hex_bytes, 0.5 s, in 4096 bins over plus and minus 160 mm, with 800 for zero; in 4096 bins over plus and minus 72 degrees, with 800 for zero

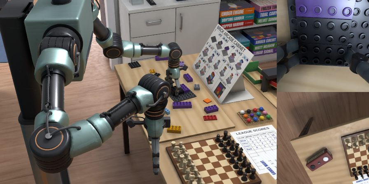R 24 781 867, 0 100 0, 0 0 100, 126, tips 0 -75 146, 12 74 147, -12 74 147. L 150 1069 1677, 1 100 2, 40 1 -92, 57, tips 0 37 144, 12 -38 146, -12 -38 146. Base. Camera 1107, -2 54 84, 100 3 0

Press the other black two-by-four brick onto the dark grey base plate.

7E98138028008008000008008008008008008008008008008127F5763800800800AA1800800800800800800800800800800800800
